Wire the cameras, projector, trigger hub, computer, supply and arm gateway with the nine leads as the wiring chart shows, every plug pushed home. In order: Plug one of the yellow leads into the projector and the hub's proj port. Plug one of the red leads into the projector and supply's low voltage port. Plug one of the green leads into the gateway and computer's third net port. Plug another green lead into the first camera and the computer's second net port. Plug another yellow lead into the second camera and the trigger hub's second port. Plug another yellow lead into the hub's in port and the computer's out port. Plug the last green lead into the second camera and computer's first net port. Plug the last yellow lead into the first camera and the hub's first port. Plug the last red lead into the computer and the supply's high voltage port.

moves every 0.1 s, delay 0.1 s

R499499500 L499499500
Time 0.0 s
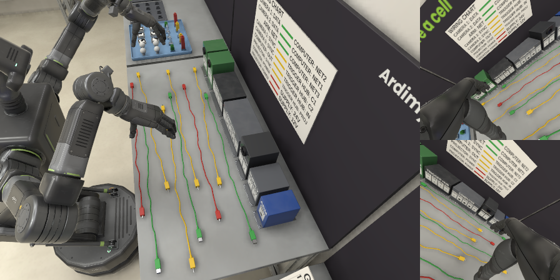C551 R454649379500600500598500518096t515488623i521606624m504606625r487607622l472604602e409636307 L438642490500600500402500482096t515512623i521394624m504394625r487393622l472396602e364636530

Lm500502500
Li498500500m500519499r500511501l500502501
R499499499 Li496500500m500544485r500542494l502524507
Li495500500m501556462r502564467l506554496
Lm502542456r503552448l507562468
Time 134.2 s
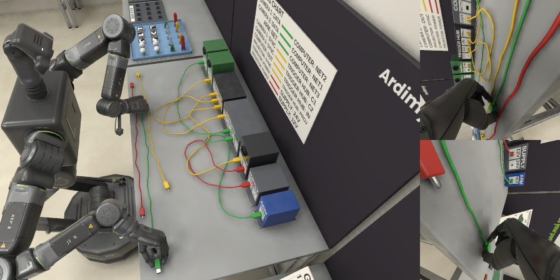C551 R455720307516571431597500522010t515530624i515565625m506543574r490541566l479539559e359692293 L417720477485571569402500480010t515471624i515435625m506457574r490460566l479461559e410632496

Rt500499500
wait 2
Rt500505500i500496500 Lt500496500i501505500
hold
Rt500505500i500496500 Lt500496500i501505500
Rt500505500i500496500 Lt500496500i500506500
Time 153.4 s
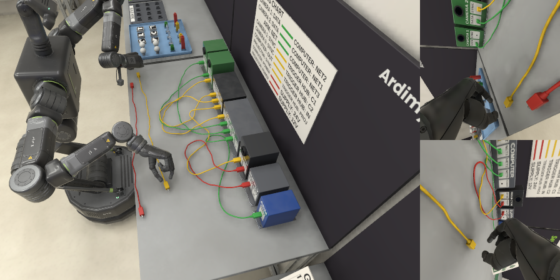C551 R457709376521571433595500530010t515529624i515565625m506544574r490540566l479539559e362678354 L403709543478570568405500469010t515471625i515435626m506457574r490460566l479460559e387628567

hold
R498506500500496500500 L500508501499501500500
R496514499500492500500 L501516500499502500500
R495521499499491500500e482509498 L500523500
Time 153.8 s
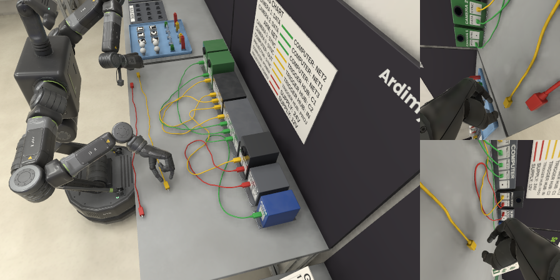C551 R457711377523571433595500533010t515529624i515565625m506544574r490540566l479539559e361678354 L403711543479571567405500470010t515471625i515435626m506457574r490460566l479460559e387628567

R496522499499493500500 L500523500500502500500
R498519500500496500500 L500519500
R499514501 L500515501
R499507501 L499508501
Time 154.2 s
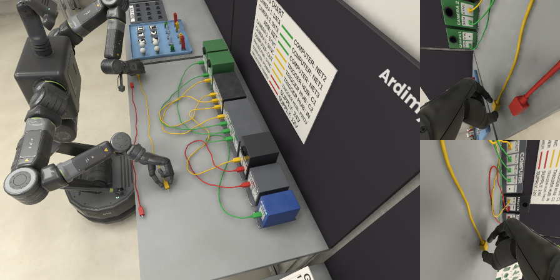C551 R456719376528571435592500540010t515529624i515565625m506544574r490540566l479539559e356681353 L403719543480571568404500472010t515471625i515435626m506457574r490460566l479460559e391634565

hold
hold
hold
Rt500504500i500496500 Lt500494500i500506500
hold
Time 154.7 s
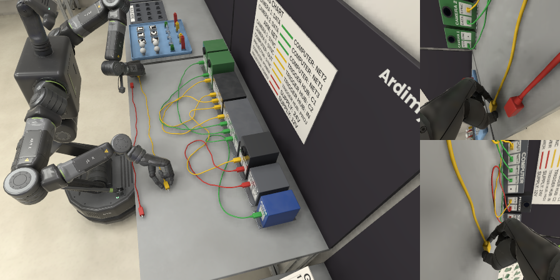C551 R456720376528571435592500540010t515529624i515565625m506544574r490540566l479539559e356681353 L403720543480571568404500472010t515471625i515435626m506457574r490460566l479460559e392635564

Ri500496500 Lt500494500i501506500
Rt499503500i500496500 Lt500499499i500503499
Rt500501500i500498500 Lt501493497i502509497m500500499r500500499
Rt500508498i501492498m500500498r500500498l500500499 Lt502486495i503515495m500500497r500500497l500500497
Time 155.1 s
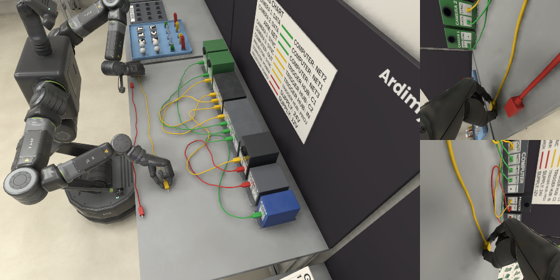C551 R456720376528571435592500540005t515532624i515561626m506544574r490540566l479539559e356681353 L403720543480571568404500472005t515468625i515439626m506457574r490460566l479460559e392635564

Rt502514495i503486494m500500497r500500497l501500497 Lt501487496i502512496
Rt502516495i503484494m500500497 Lt501489497i501510497m500500497r500500497
Rt502517494i503484494m500500497r500500497 Lt501488497i501512496m500500497r500500497l501499498
Rm500500497r500500497l500500498 Lt501492498i501508498m500500497l501499498
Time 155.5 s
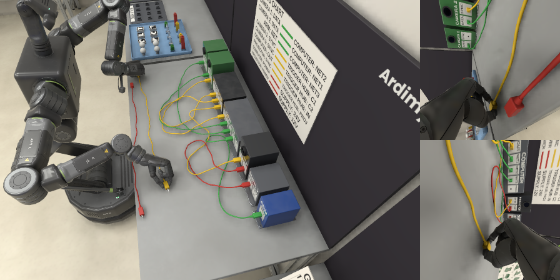C551 R456720376528571435592500540003t515534624i516559625m506544571r490540563l479539557e356681353 L403720543480571568404500472003t515466624i516440626m506456571r490460562l479460556e392635564

Rm500500497l500500498 Lm500500497r500500497l500499498
Rt502516495m500500497r500500497l500500498 Lm500500497r500500497l500500498
Rm500500497r500500497l500501498 Lm500500497l500500498
R500498502 L500498501
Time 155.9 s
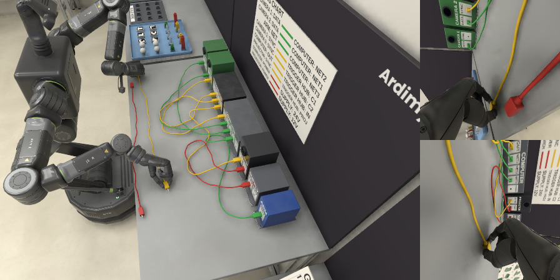C551 R456720376528571435592500540003t515534624i517560625m507544567r490540560l479540554e356681353 L403720543480571568404500472003t515467624i516440626m506456567r490460559l479459553e392635564

R500491504m500500497r500501498l500501498 L502492500m500500497r499499499l500499498
R501483508500499500500 L504484500500501500500
R502476516500495500500 L507477500500506500500
R503474524500490500500m500501498r499501499l500501499 L510475499500512500500m500499499r500498499
